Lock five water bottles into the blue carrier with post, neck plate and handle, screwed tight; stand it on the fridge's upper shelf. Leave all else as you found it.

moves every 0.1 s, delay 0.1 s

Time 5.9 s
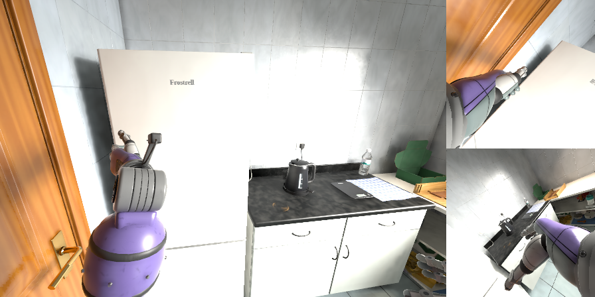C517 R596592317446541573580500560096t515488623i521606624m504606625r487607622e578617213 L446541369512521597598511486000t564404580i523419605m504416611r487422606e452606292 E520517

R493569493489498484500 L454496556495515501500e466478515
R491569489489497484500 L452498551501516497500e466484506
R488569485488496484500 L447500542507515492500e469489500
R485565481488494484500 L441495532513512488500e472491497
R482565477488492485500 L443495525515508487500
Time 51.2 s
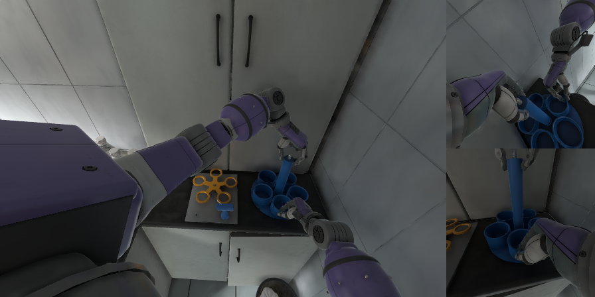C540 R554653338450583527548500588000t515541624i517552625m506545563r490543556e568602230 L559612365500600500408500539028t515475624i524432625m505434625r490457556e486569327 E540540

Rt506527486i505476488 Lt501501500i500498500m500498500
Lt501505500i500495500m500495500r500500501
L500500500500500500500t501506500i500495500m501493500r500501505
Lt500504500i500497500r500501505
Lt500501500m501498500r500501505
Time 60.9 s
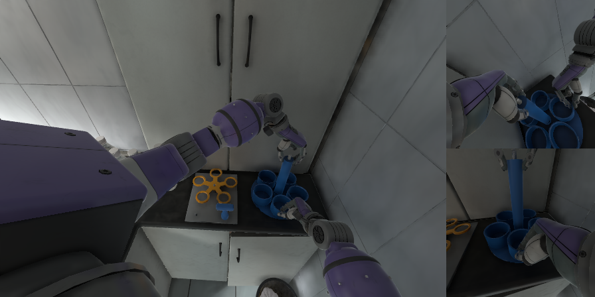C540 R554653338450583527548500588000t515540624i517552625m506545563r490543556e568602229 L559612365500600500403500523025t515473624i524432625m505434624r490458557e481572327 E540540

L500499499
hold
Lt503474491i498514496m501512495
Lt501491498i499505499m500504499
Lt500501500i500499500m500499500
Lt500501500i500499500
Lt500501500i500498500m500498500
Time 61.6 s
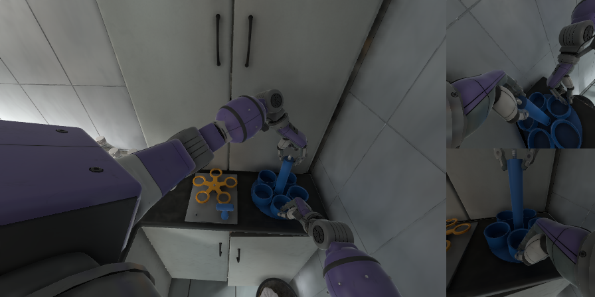C540 R554653338450583527548500588000t515541624i517552625m506545563r490543556e568602229 L559612365499600500404500528029t514475624i524431625m504432625r490457556e482571327 E540540

Lt501501500i500498500m500498500
Lt501506500i500494500m500495500r500501502
Lt501507500i500495500m501493500r500501505
Lt501505500i500498500m501496500r500503506
Lt500501500m501499500r500502506
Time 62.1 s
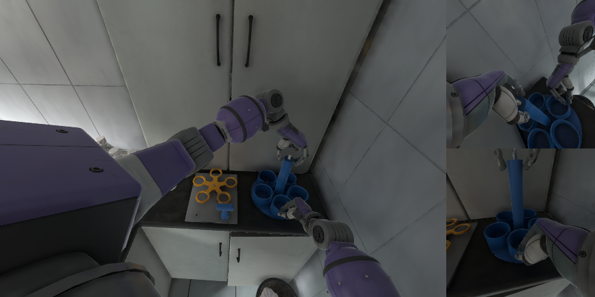C540 R555653338451583527548500588000t515541624i517552625m506545563r490543556e568602230 L559612364499600499404499527039t515480624i524426625m505426625r490458558e482571327 E540540

L500500501501496500500t500499500m501501500r500501505
L500500501501479500500
L499501500500460500500r500500502
L499500499500453500500
L500500499500451500500r500500501
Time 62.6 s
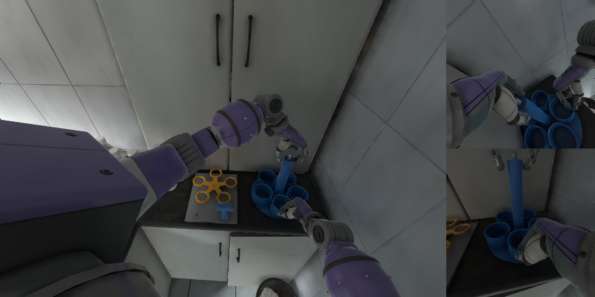C540 R555653338450583527548500588000t515541624i517552625m506545563r490543556e568602230 L559612365499600500400499497041t515481624i524426625m506426625r490460565e475576326 E540540

L501500499501450499500
L501500499501450500500
L501500500500450500500
L501500500500450500500
L501501499501450501500
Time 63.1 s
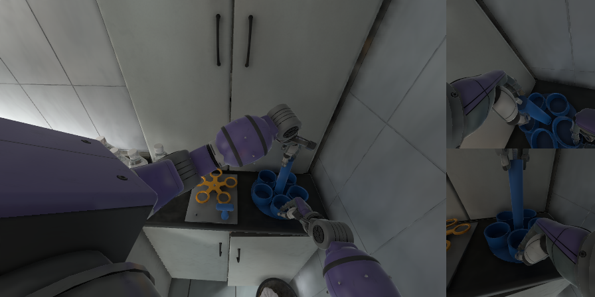C540 R555653338451583527548500588000t515541624i517552625m506545563r490543556e568602230 L559612365500600500443500418041t515481624i524426625m506426625r490460566e476583321 E540540

L500501499501450501500
L500500500500449501500
L500500500500453501500
L501500498500472502500
L500500498500490502500
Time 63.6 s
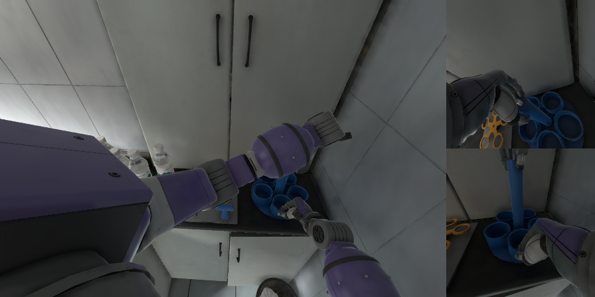C540 R554653338451583527548500588000t515541624i517552625m506545563r490543556e567602230 L559612365500600500536500407040t515481624i524426625m506426625r490460566e500581312 E540540

hold
hold
L501500500t500497500i500502500m500502500
L502501500499500499500t500495500i500504500m500504500
Lm500504500
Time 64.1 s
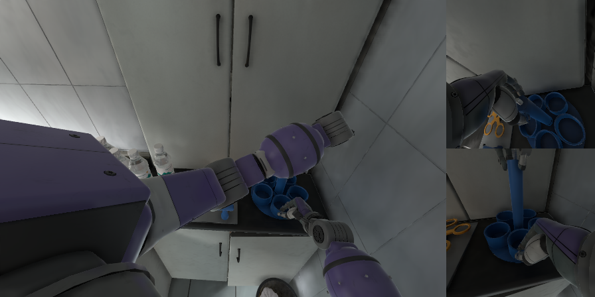C540 R555653338451583527548500588000t515541624i517552625m506545563r490543556e568602230 L559612365499600500540501408040t515481624i524426625m506426625r490460566e501581312 E540540

Lt500496500i500504500m500504500
Lt500496500i500504500m500504500
Lt500496500i500504500m500504500
Lt500499500i500499500m500499500
L500500500500504500500t501486497i499505499m500505498r500500499
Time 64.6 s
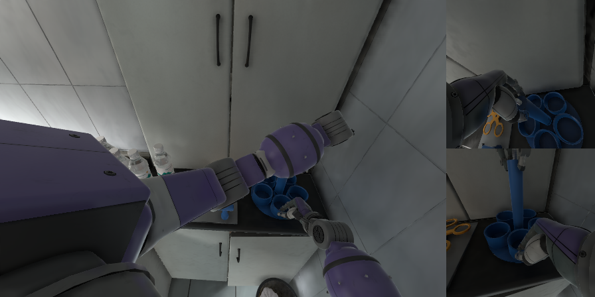C540 R555653338451583527548500588000t515541624i517552625m506545563r490543556e568602230 L559612365500600499540499408029t515476625i524431625m506431625r490460566e501581312 E540540

L500500500500521500500t502473491i498512496m500512495r500500497
L499500501500539500500t504465485i497518494m499517493
L499500501500548499500t503467486r500500497e454509514
L499500500500550499500t503466486i498518494m499517493r500500497
L500500500500550500500
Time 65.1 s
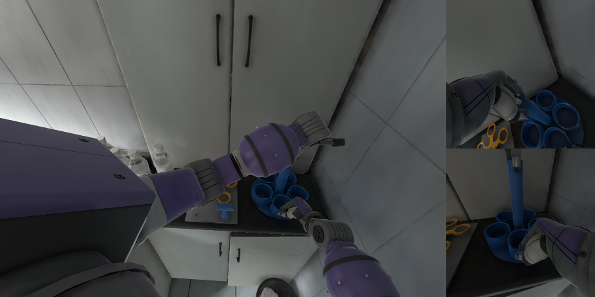C540 R555653339451583527548500588000t515541624i517552625m506545563r490543556e568602230 L559612365500600500483500401026t516473624i523432625m505433624r490460563e488585316 E540540

L500500500500551500500r500500497
L500500500499550499500
L500500500499549499500t502466486m501516494r500499497
L500500500499549499500
Ri505476488 L500499500499550499500
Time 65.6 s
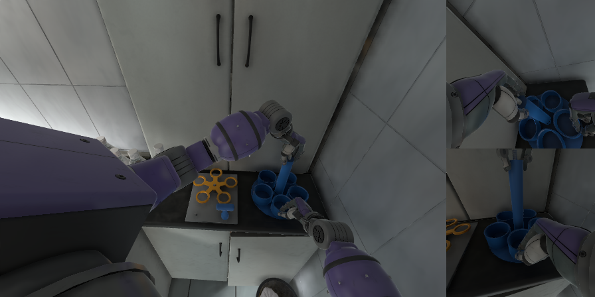C540 R555653338451583527548500588000t515541624i517552625m506545563r490543556e568602230 L559612365499600500410499456025t516473624i524432625m506433625r490459558e473581323 E540540

L500499500499549499500i497518495r500499498
L500499500499545499500
L500499499500529499500
L500499499500511499500
L500499499
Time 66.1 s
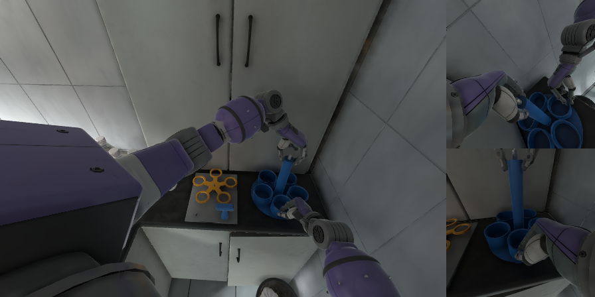C540 R554653338450583527548500588000t515541624i517552625m506545563r490543556e567602230 L559612365500600500404500527026t515473624i524432625m506432625r490458556e481571327 E540540

hold
Lt502474491i498514496m499513495r500499500
Lt501491498i499505499m500505499
Lt500501500i500499500m500499500r500501500
Lt500501500i500499500m501499500r500501500
Lt500501500i500498500m500498500
Lt500501500i500498500m500498500
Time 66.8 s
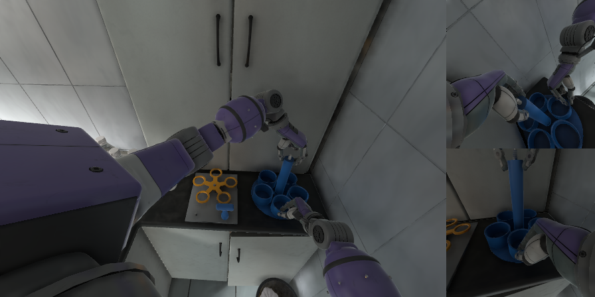C540 R555653338451583527548500588000t515541624i517552625m506545563r490543556e568602230 L559612365500600499404501527030t514475624i524430625m506430625r490458556e481571327 E540540

Lt501506500i500495500m500495500r500500502
Lt501507500m500494500r500501505
Lt501504500i500498500m500497500r500502506
Lt500501500r500501506
L500500501500497500500m500501500r500500505
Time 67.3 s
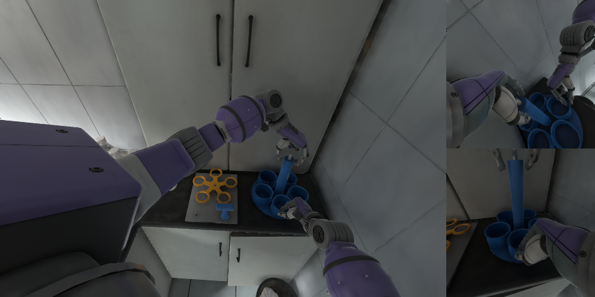C540 R555653338451583527548500588000t515541624i517552625m506545563r490543556e568602230 L559612365500600499404501527042t515481624i524426626m506424626r490460561e481571327 E540540

L500500501500479501500
L500501500500460501500r500500502
L499501499501452500500
L500499499501452500500
L501499499500451499500
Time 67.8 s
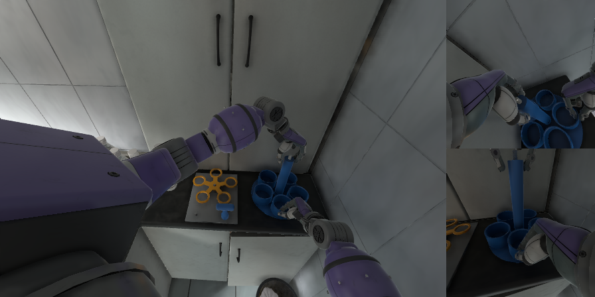C540 R555653338451583527548500588000t515541624i516553625m506545563r490543556e568602230 L559612365499600500405499469041t515481624i524426626m506425626r490460566e473577325 E540540

L501500499500451499500
L500501500500450500500
L500500500500450501500
L501500500500450501500
L501500500500449501500
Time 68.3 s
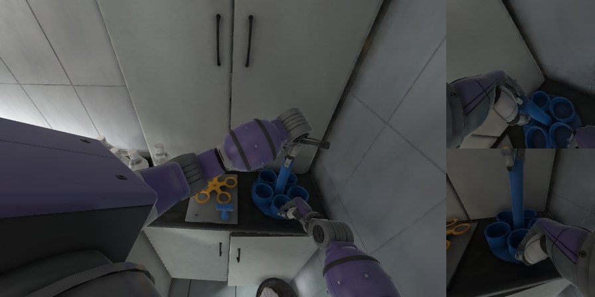C540 R555653338451583527548500588000t515541624i516553625m506545563r490543556e568602230 L559612365501600500477500403041t515481624i524426626m506425626r490460566e483584318 E540540

L500500499500450501500
L500501499500454501500
L500500499500471502500
hold
hold
